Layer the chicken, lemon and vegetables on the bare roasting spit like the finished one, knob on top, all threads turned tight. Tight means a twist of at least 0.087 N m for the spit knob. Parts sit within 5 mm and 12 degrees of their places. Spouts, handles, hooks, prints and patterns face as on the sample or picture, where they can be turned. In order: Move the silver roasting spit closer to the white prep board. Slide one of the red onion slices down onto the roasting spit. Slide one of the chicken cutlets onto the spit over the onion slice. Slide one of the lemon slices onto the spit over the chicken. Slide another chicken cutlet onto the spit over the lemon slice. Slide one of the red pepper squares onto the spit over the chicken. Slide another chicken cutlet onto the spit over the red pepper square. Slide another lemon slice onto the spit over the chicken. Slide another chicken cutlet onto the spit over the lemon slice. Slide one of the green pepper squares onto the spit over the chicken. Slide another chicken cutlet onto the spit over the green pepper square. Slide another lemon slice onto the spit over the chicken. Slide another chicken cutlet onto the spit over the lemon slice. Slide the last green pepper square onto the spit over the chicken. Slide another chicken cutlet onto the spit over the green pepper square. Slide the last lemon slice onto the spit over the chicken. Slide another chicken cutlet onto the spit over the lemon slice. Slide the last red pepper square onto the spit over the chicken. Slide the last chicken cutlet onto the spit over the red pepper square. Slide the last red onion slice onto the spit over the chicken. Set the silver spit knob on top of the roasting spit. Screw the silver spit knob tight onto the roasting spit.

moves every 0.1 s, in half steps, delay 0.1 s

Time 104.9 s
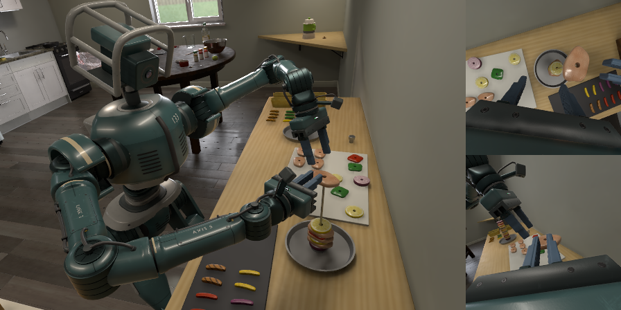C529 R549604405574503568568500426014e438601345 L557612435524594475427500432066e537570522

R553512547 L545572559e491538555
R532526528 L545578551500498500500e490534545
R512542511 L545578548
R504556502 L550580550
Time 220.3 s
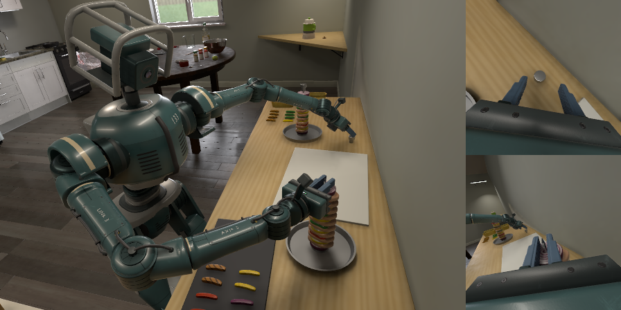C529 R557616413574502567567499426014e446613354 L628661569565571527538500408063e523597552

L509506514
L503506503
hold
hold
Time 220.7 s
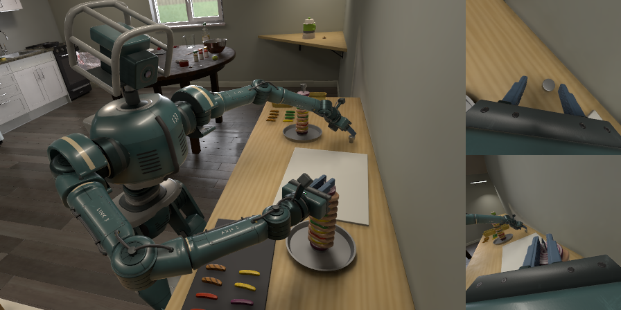C529 R557616413574502567568499426014e446613354 L630662572565571529541500409063e524597551

hold
hold
L503504497
L503506497
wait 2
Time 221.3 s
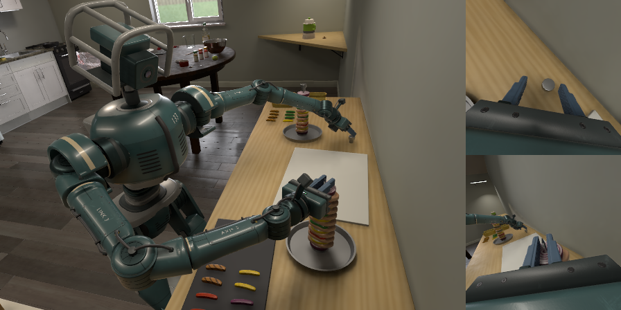C529 R557616413574502567568499426014e446613354 L630662572565571529541500409063e525597550

hold
R499502498
R495484494
R483472483
R468468472
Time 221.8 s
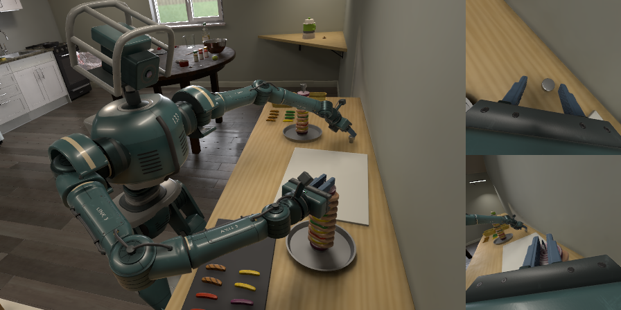C529 R556613411574503567567500426014e444610351 L630663571564571529541500409063e525597550

R450472456
R438474445e435472450
R438474445e434476456 L500500500
R446478451
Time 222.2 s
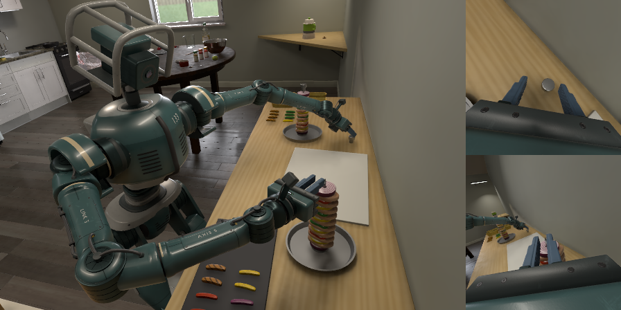C529 R545608402574504567567500426014e435606344 L630663571564571529541500409063e525597550

R460484465
R478490480
R489496491
hold
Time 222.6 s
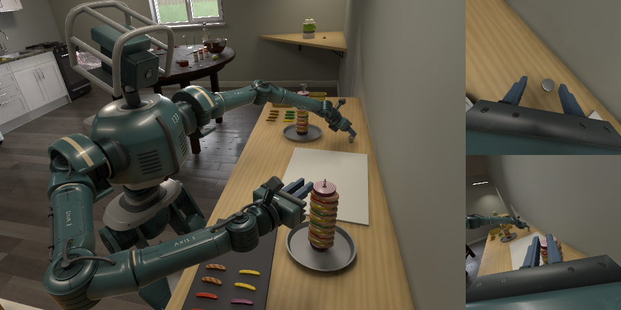C529 R538605395574503567567500426014e425604338 L630663571564571529541500409063e525597550

hold
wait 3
B500504495
B500509489
B499511486
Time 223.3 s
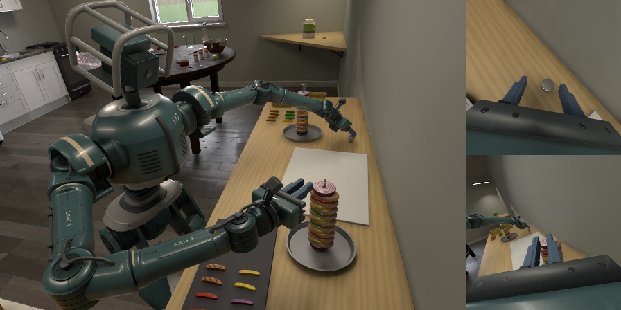C529 R537605394574503567567500426014e424604340 L632662570565571528540500408063e527597550

B499508491
hold
hold
hold
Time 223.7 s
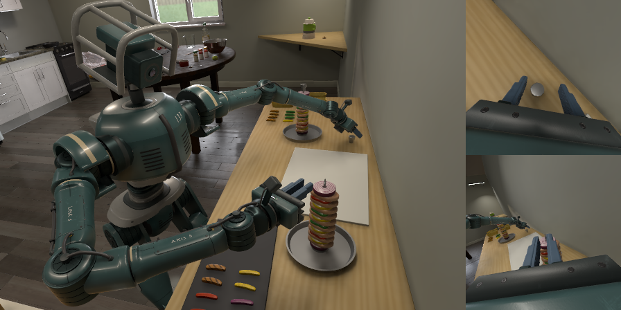C529 R538605394576503565565500424014e423604342 L636663568565571527538500407063e530597550

hold
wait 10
L498498501
hold
L500498500
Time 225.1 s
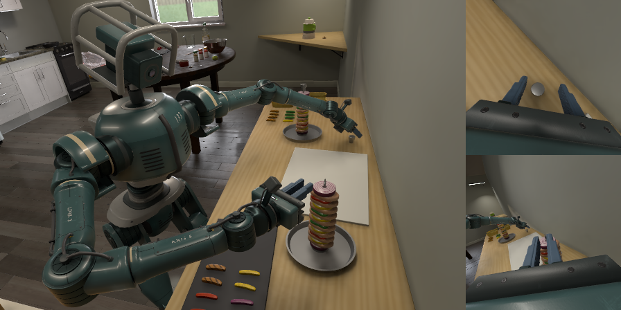C529 R538605394576503565565500424014e423604341 L635663568565571527538500407063e529597550

hold
hold
L499520508500500500497
L499540514500500500496
L501544510
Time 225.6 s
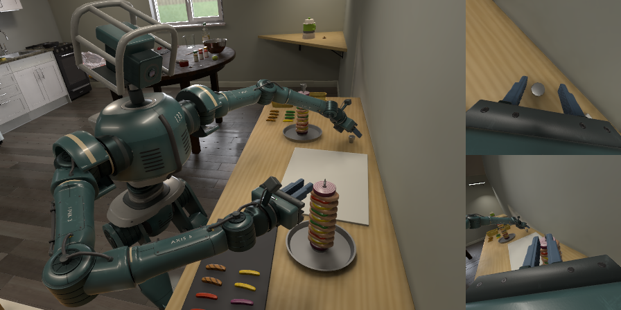C529 R538605394576503565565500424014e423604341 L635665569565571527538500408059e530599549

L501532504500500500497
L498516501
L498504501500500500497
L500500500
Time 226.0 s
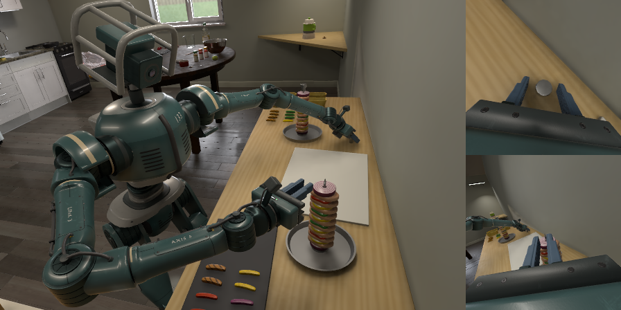C529 R538605394576503565565500424014e423604341 L635671570565571527538500407053e531601547

L500500500500500500497
hold
L500500500500500500497
hold
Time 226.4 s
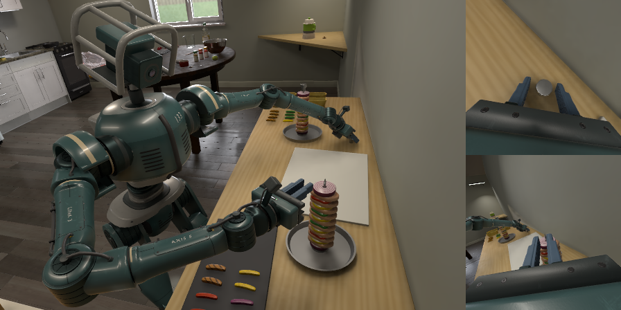C529 R538605394576503565565500424014e423604341 L635671570565571527538500407050e531601547

L500500500500500500497
hold
L500500500500500500497
hold
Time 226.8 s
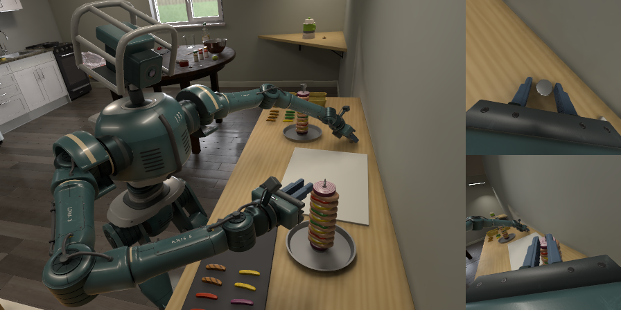C529 R538605394576503565565500424014e423604341 L635671570565571527538500407041e531601547

L500500500500500500497
hold
L500500500500500500497
hold
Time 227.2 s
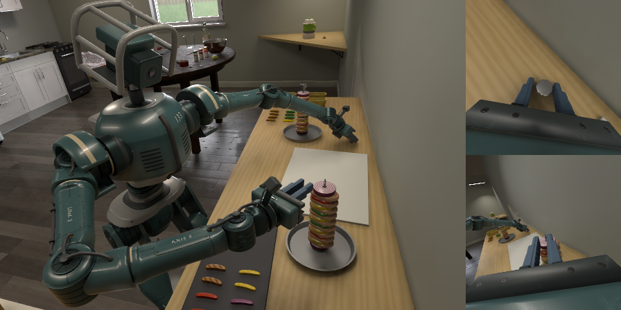C529 R538605394576503565565500424014e423604341 L635671570565571527538500407035e531601547

L500500500500500500497
hold
L500500500500500500497
hold
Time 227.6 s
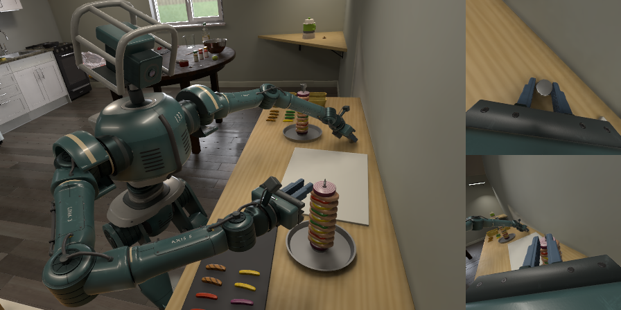C529 R538605394576503565565500424014e423604341 L635671570565571527538500407030e531601547

L500500500500500500497
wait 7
L500496500
L500476500
L498456494
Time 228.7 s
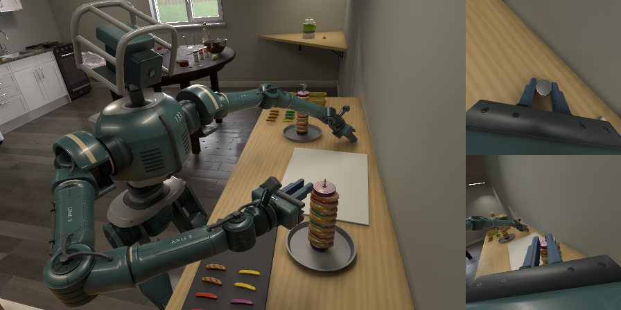C529 R538605394576504565565500424014e423604341 L635669570565571527538500407029e531600548

L484450477500504500500
L468454456500508500500
L456454438500510500500
L446454423500514500500
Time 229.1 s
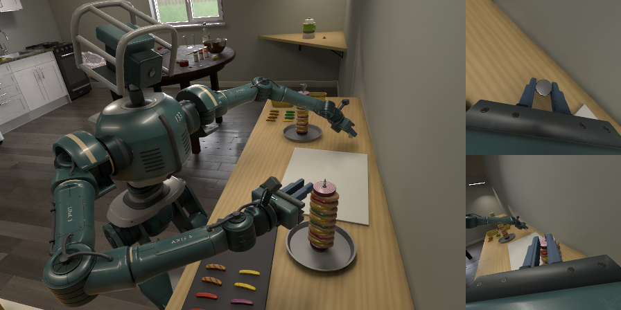C529 R538605394576503565565500424014e423604342 L629659561566571524533500406029e523594558

L443456417500516500500
L442458415499514498500
L442458415500514500500
L441458417498516501500
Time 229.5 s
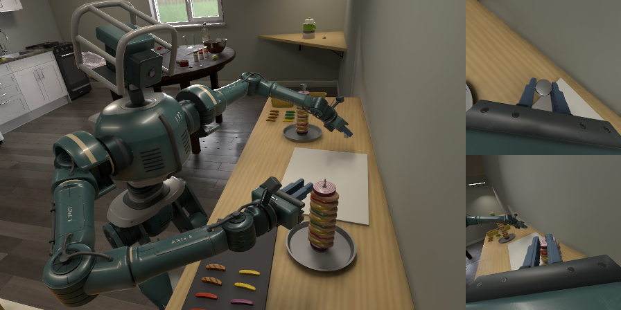C529 R538605394576503565565500424014e423604342 L618650545569570517524500403029e515592564

L442456415498516501500e476498518
L442456415500514500500e482502513
L441458414500514500500e488502507
L441460417500516503500e494502505
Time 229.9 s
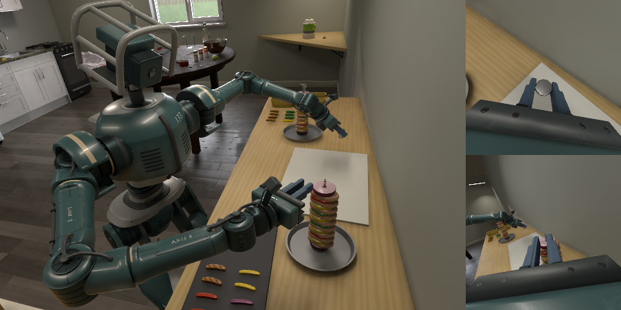C529 R538605394576503565565500424014e424604342 L606641527571570510514500401029e510591568

L442458415500516503500
L441456414500516500500
L440458412500516500500
L441458414500514500500
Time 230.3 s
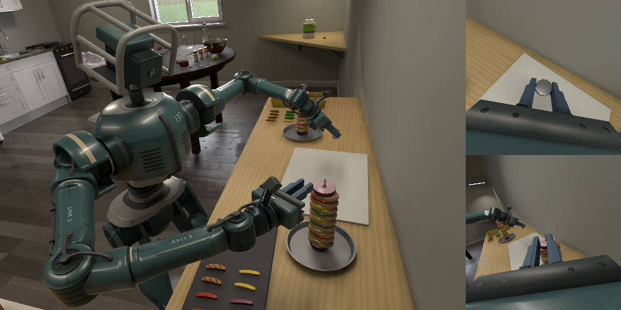C529 R538605394576503565565500424014e423604342 L592630506571570500501500400029e510591568

L442458415498514501500
L441458414498516501500
L441458414501516502500
L444460414501514502500
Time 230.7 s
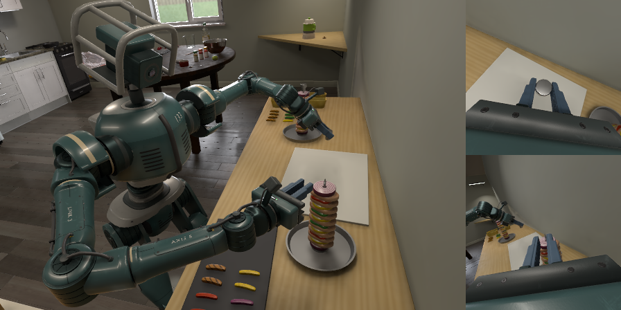C529 R538605394576503565565500424014e423604342 L581622490571571493491500400029e515591564

L445462410500514500500
L448464410500514500500
L450466409500516500500
L452466405500516500500e558484420
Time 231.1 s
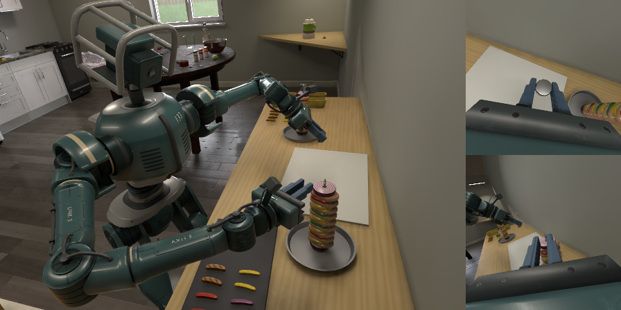C529 R538605394576503565565500424014e423604342 L568613468569571485479500402029e531590549

L453470404500514500500e556478414
L455472402500514500500
L456476401500514500500
L460476400499514498500
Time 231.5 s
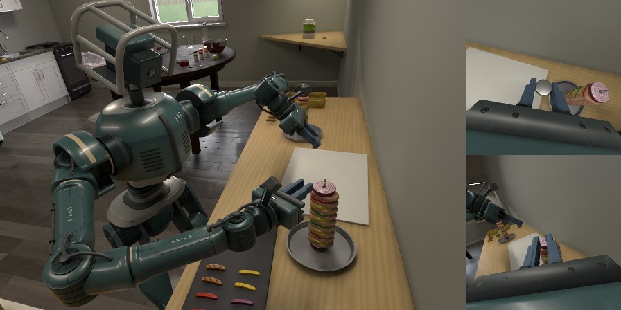C529 R538605394576503565565500424014e423604342 L559607449567571479470500405029e540587534

L461478397500516500500
L464482397500516500500e514476399
L467484402500514500500
L472486411499512498500
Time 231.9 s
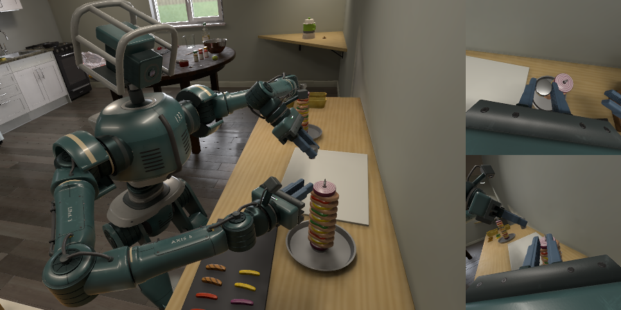C529 R538605394576503565565500424014e423604341 L550603424564571471458500409029e546581506

L480492433499510498500
L488496458
L495498481498504501500
hold
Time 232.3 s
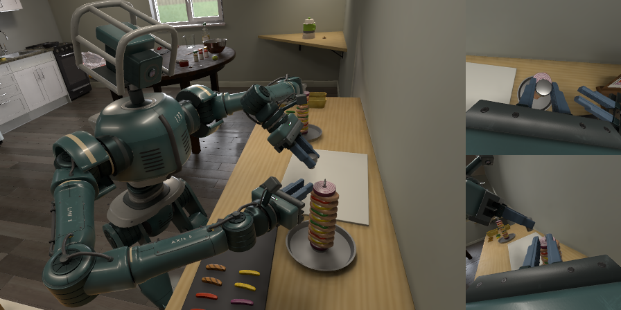C529 R538605394576503565565500424014e423604341 L548602414563571468454500411029e546580497

hold
hold
hold
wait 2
L515508493
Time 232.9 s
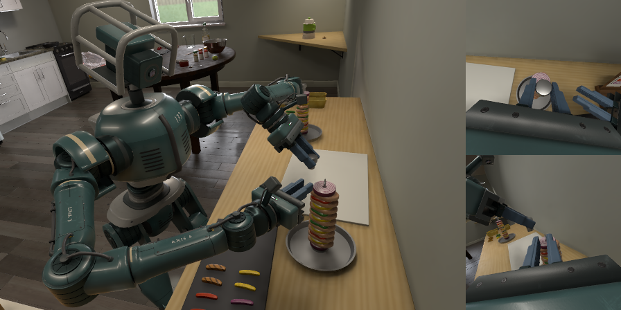C529 R538605394576503565565500424014e423604341 L548601414562571467454499411029e546580497

L530516486
L537522482
L534522482
L522522486
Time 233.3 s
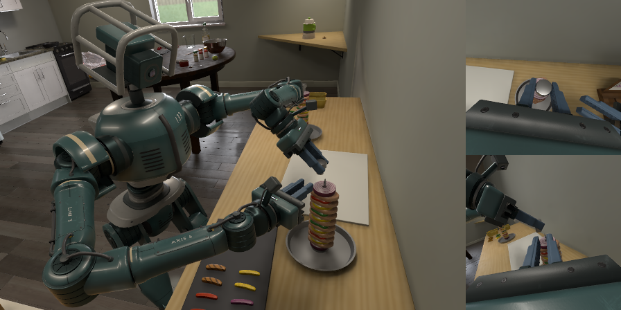C529 R538605394576503565565500424014e423604341 L555606410562571467454500411029e546583496

L509522495
L502520499
L500516500
L500512500
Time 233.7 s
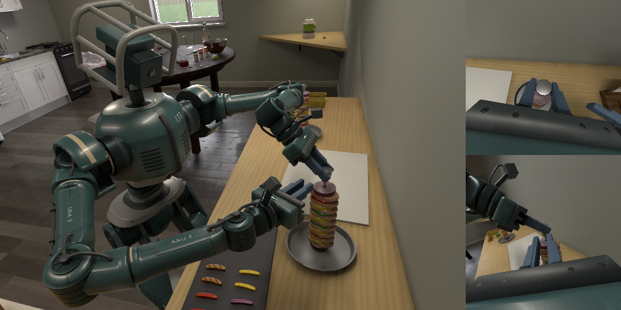C529 R538605394576503565565500424014e423604341 L556610409563571467454500411029e546586497

L500508500
L500504500
hold
hold
L500500500500500500513
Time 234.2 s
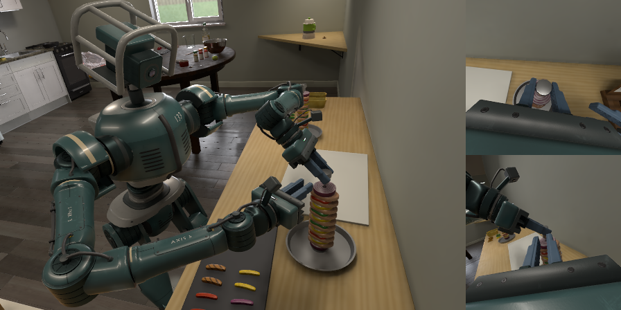C529 R538605394576503565565500424014e423604341 L556611409563570467454500411029e546586497

L500498500501500502500
L500498500504500507500
L498500501507500515500
L498502501512500524500
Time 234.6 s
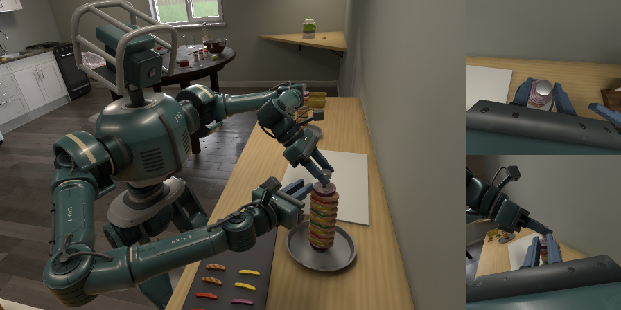C529 R538605394576503565565500424014e423604341 L556611410560573468454500411042e546586496

L498504501516500528500
L497504500519500531500
L496504501519500531500
L497504503517500533500
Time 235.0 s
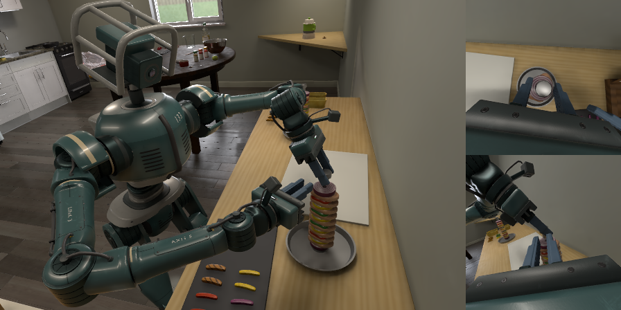C529 R538605394576503565565500424014e423604341 L555612410540589479454500411042e546584491

L497504503517500533500
L496504501517500533500e494486474
L496502501519500531500
L496500501516500528500e491476476
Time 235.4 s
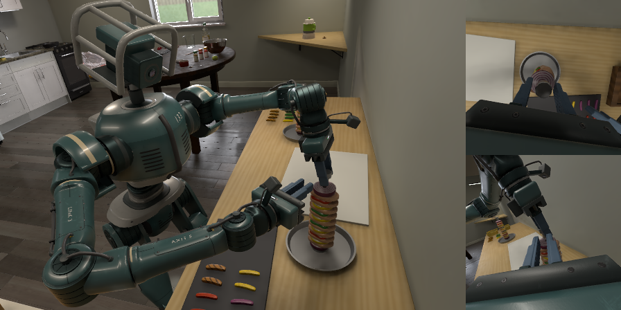C529 R538605394576503565565500424014e423604341 L555613410516598492454500411042e544582486

L497500503512500524500
L497498503510500518500e493480485
L498500501509500514500
L500500500
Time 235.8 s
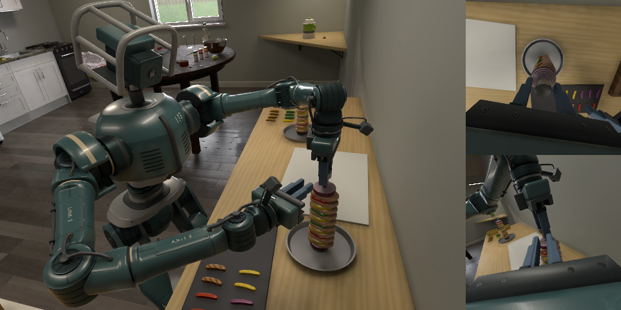C529 R538605394576503565565500424014e423604341 L554612410501600500454500411042e543578482

hold
hold
hold
hold
L500500500500460500500e497476505
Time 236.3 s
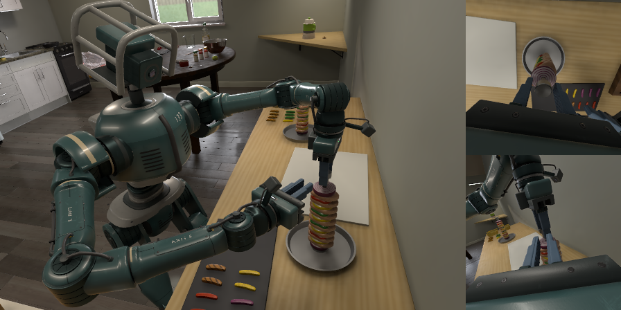C529 R538605394576503565565500424014e423604341 L554613411500600500454500411042e543578482

L500500500500420500500
L500498500500404500500
L500500500500404500500
L500500500500402500500
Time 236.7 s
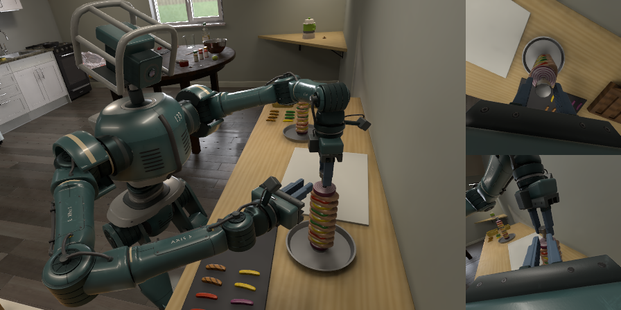C529 R538605394576503565565500424014e423604341 L554613410500600500508500400042e542575482

L500500500500406500500
L500500500500404500500
L500500500500404500500
L500500500500404500500
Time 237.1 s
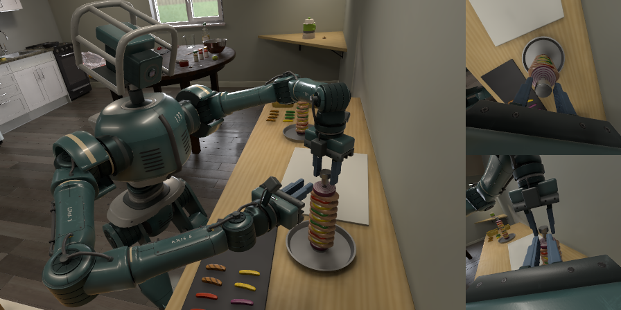C529 R538605394576503565565500424014e423604341 L554613410500600500572500431042e542574482

L500500500499412498500
L500500500499442498500
hold
hold
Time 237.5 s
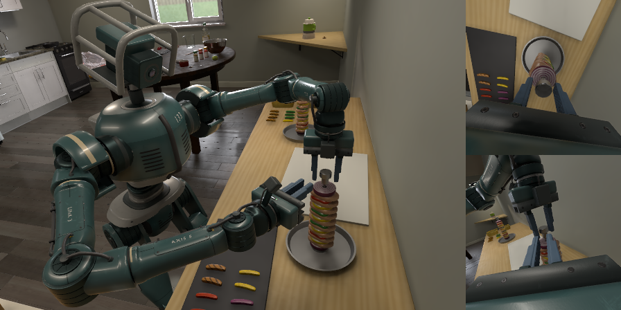C529 R538605394576503565565500424014e423604341 L554613410501600500597499476042e542573483

hold
hold
L503498500500500500497
L504496502500500500496
L501496502
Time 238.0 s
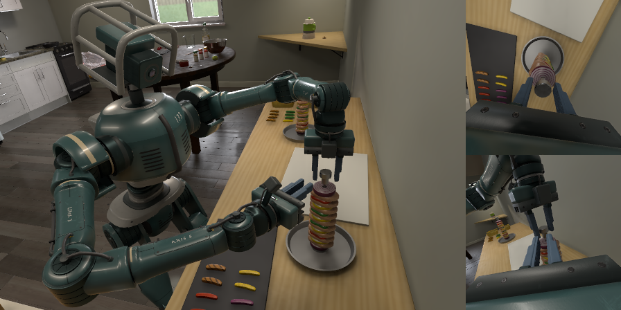C529 R538605394576503565565500424014e423604341 L554612411501600500597499476038e542573483

L500498500500508500497
L500498500500544500500e499494498
L500500500501584502497
L500500500500602500500
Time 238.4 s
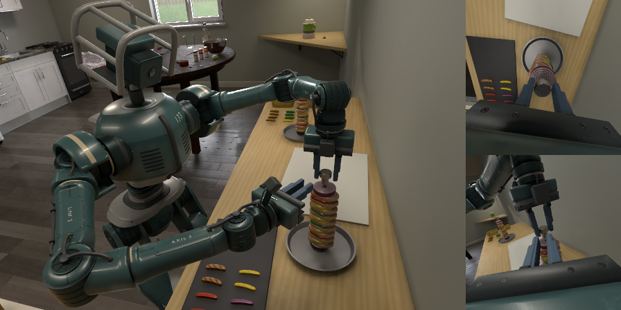C529 R538605394576503565565500424014e423604341 L554612411500600500584500446032e542573483

L500502500500606500497
L500500500500606500500
L500500500500606500497
L500500500500606500500
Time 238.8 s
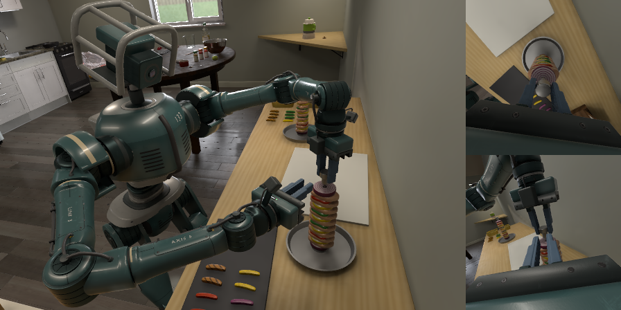C529 R538605394576503565565500424014e423604341 L554612411500600500520500402029e542574483

L500500500500606500500
L498500501500606500500
L498500501500606500500
L500500503500608500500
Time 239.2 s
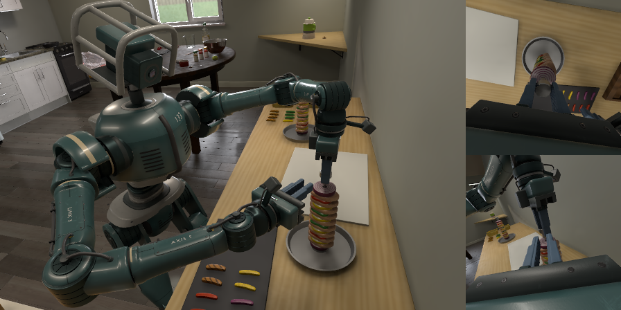C529 R538605394576503565565500424014e423604341 L554612410500600500453500412029e542575482

L501500502500606500500
L501500502500606500500
L501500502502606499500
L501500502502606499500
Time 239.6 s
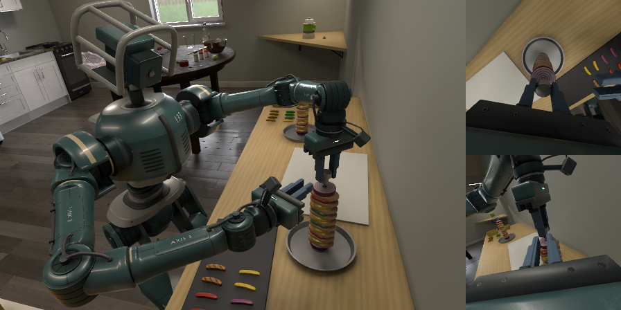C529 R538605394576503565565500424014e423604341 L554612410500600500402500483029e543577482

L501500502500604500500
L501500502500606500500e500496503
L501500502500606500500e498482504
L503500500500606500500
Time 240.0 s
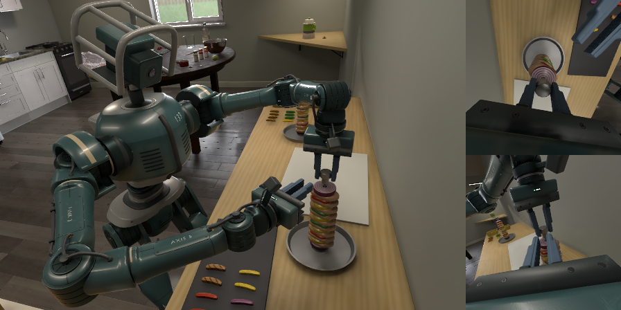C529 R538605394576503565565500424014e423604341 L554612411500600500419500558029e542576482

L503500500500604500500
L503500500500606500500
L501498502500606500500
L500498500500604500500
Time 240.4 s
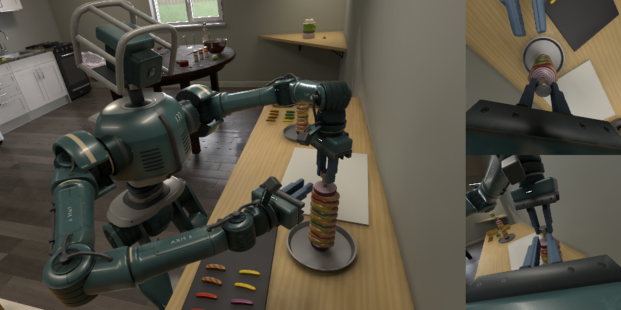C529 R538605394576503565565500424014e423604342 L554612411500600500484500599029e543576482

L502498499500606500500e499496498
L502498499500608500500
L502498499500608500500
L500498500500608500500
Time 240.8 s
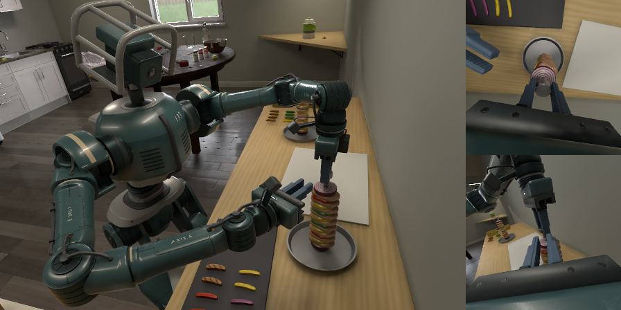C529 R538605394576503565565500424014e423604342 L554612411500600500560500580029e543577482

L499498498500598500500
L499498498500562500500
hold
hold
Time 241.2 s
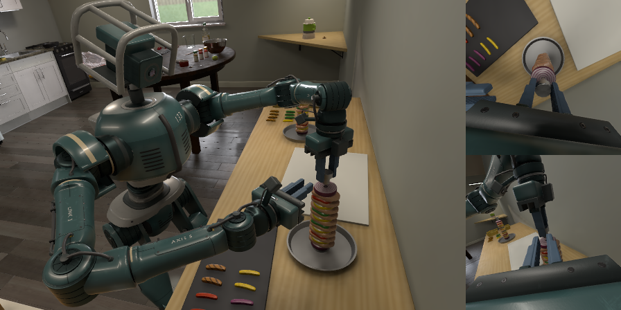C529 R538605394576503565565500424014e423604342 L554612411500600500590500544029e543577482

L499498498499500498500
hold
L499498498500500500500
hold
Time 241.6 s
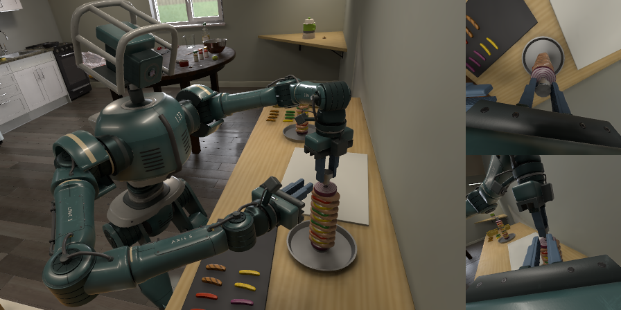C529 R538605394576503565565500424014e423604342 L554612411500600500590500544029e543577482

hold
R511516488495500504500 L499498498500500500509
R525536477491500511500 L499498498500492500500
R538558468486498517500 L500500500500456500500
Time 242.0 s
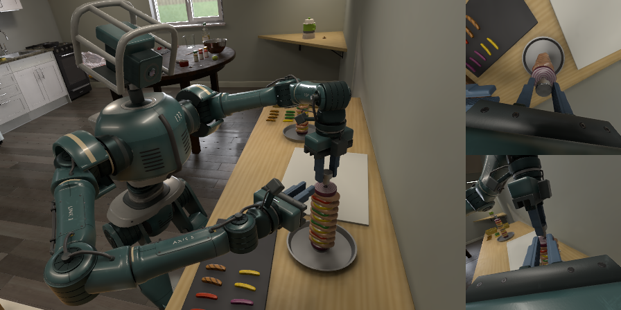C529 R540609392576508565565500424014e426602342 L554612410500600500589500546038e543577481

R544578463483498520500 L501500502500416500500
R540592469481498521500 L501500502500396500500
R533600480480500522500 L500500500500394500500
R519602497480500522500 L500500500500394500500
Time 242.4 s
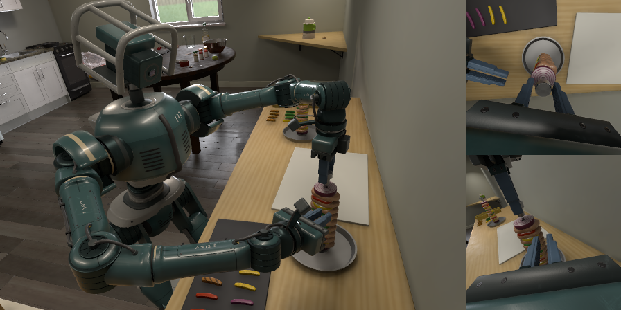C529 R549628385572529564566500425014e436601347 L554612411500600500538500592038e543577482

R506604513480500522500 L500500500500394500500
R492602528480498522500e526488515 L500500500500392500500e498490504
R481596540480498522500 L500500500500392500500
R475582545481500521500 L501500502500394500500
